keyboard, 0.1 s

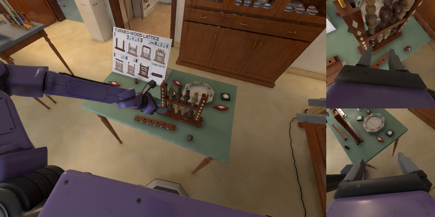R 532 410 274, -44 71 55, 79 0 62, 94. L -6 535 379, 63 71 33, 45 1 -89, 47. Base. Camera 696, 0 83 56, 100 0 0

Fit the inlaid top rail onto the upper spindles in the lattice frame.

L> a4 f6 e4
